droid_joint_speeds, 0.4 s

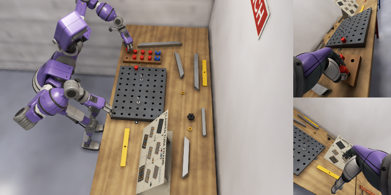R joints 92 108 -27 125 -76 82 -155, 346 -381 367, 0 0 -100, 100 0 0, 96, tips 15 -12 123, 21 106 124, 4 106 125, -13 107 122. L joints 63 104 -64 117 122 -32 -54, 362 376 73, 0 0 -100, -70 71 1, 21, tips 15 -29 124, 24 -65 125, 5 -66 125, -10 -40 61. Torso joints 403. Base. Camera 683 -1081 1529, -7 56 -82, 100 9 -2

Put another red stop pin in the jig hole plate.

[0.00, 0.00, 0.00, 0.00, 0.00, 0.00, 0.00, 0.00, 0.000, 0.000, 0.000, 0.000, 0.000, 0.000, 0.000, 0.000, 0.000, 0.000, 0.000, 0.000, -0.03, -0.20, 0.60, 0.08, -0.45, -0.39, 0.78, 0.93, 0.000, 0.000, 0.000, 0.000, 0.000, 0.000, 0.000, 0.000, 0.000, 0.000, -0.001, -0.004, 0.000, 0.000, 0.000, 0.000]
